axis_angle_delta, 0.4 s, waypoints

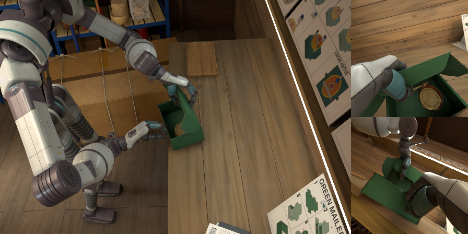R 486 -133 55, 78 32 -53, 49 22 85, 11, tips 22 42 153, 33 74 155, 9 73 154. L 580 -25 137, 17 -31 -93, -96 -28 -8, 26, tips 22 -49 149, 33 -94 154, 9 -96 154. Base. Camera 694 -1173 1278, -9 68 -73, 100 7 -5

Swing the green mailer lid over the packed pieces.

right position: 1.9 1.1 -0.5; rotation: 0.00 0.71 0.71 0.7; gripper: 1.3; thumb: -0.1 0.0 0.0; index: 0.0 0.0 0.0; middle: 0.1 0.3 0.2
left position: -1.0 -1.3 3.2; rotation: 0.29 -0.92 0.28 9.5; gripper: 3.5; thumb: -0.1 1.1 0.3; index: 0.1 0.2 0.0; middle: -0.1 0.0 0.0
base: 0.0 0.0 0.0
